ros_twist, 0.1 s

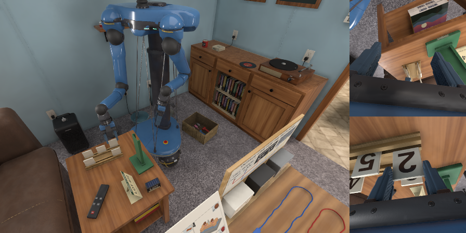R 507 -31 92, 25 34 -91, -81 58 0, 55. L 258 188 160, 41 -11 -90, 79 54 29, 94. Base. Camera 1008 686 959, -69 -33 -65, -44 90 0

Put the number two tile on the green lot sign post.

right_twist: {linear: {x: 0.000, y: 0.000, z: 0.204}, angular: {x: 0.00, y: 0.00, z: -0.09}}
right_gripper: {position: 0.042}
left_twist: {linear: {x: 0.000, y: 0.000, z: 0.000}, angular: {x: 0.00, y: 0.00, z: 0.00}}
left_gripper: {position: 0.094}
cmd_vel: {linear: {x: 0.000, y: 0.000}, angular: {z: 0.00}}
